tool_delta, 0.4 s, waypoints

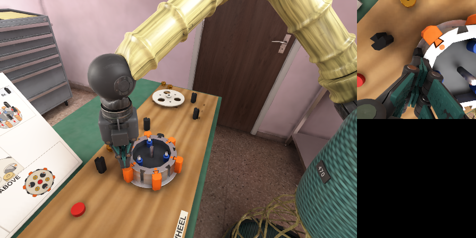R -109 377 307, 1 100 0, 96 -1 28, 0. Camera 463, 6 60 80, 99 -10 0

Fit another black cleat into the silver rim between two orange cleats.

R499500494500500499500
